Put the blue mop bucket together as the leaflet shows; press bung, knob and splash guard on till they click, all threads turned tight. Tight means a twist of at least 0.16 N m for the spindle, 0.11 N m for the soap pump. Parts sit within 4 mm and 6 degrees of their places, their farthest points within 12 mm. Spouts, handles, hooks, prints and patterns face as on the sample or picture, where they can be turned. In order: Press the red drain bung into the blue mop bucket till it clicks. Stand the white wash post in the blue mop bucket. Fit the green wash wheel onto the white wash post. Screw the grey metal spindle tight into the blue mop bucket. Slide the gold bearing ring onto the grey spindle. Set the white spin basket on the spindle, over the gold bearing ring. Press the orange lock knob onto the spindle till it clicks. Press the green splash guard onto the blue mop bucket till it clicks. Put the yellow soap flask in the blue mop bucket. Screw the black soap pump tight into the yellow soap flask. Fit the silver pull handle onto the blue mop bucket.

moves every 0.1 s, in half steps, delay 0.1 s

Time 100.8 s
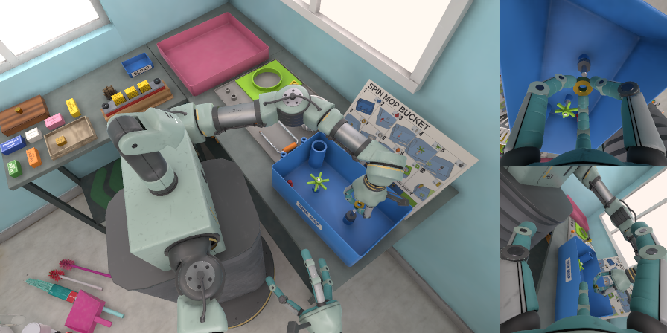C559 R515675283468507595587462532142t500418647i571541647m429541647e479655185 L569709336500600500498500400024t500519646i518490646m483489646e516645383

hold
hold
hold
L495496504
L494496505
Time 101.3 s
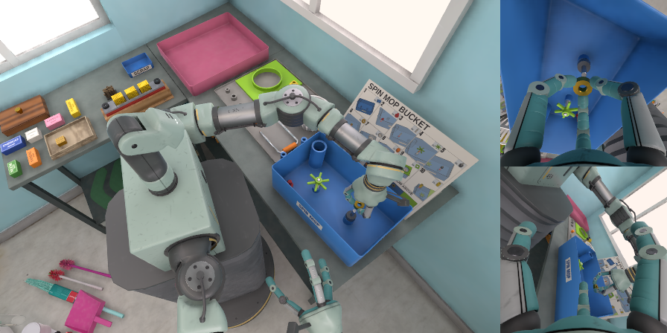C559 R515675283468507595587462532142t500418647i571541647m429541647e479655185 L569709336500600500498500400024t500519646i519490646m483489646e516645383

hold
Li490505496m510507495
hold
hold
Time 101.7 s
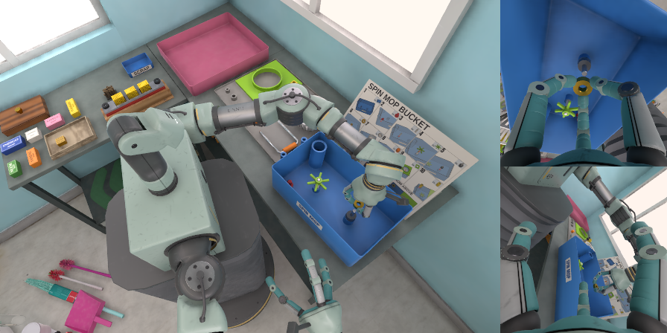C559 R515675283468507595587462532142t500418647i571541647m429541647e479655185 L568709336500600500498500400024t500519646i518489646m482489646e516645384

L497508500
L496520499
L494532498500500497500
L494534498
